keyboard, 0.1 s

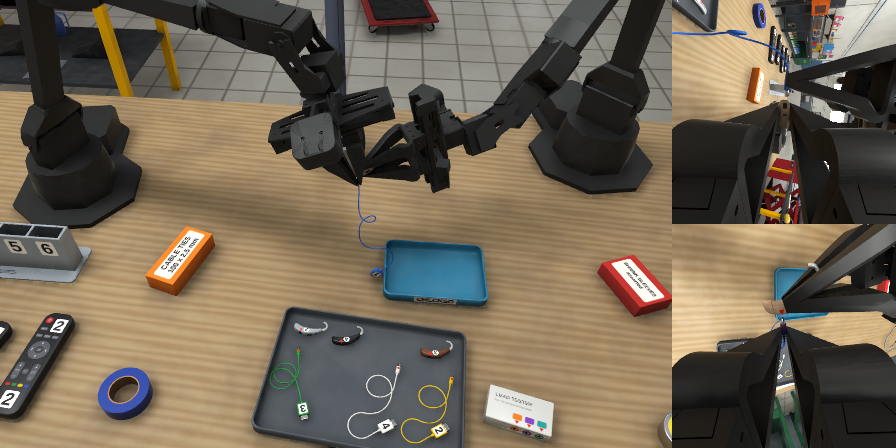R 22 446 533, 35 94 -6, 94 -35 -2, 4. L 39 454 565, -94 24 -25, -25 -97 0, 8. Camera 633, -1 71 71, 100 1 0

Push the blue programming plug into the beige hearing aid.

R> x4 L> x5
